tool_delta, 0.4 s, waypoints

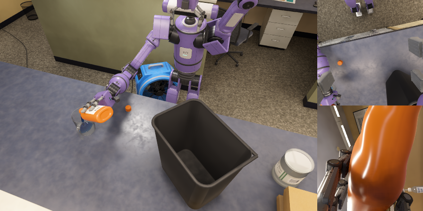R -345 877 748, -28 -18 -94, 39 88 -28, 59. L 138 567 1080, 0 100 0, 95 0 -32, 128. Camera 1124, 0 73 68, 100 0 0

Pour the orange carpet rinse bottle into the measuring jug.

R505469497510500523491 L500500500
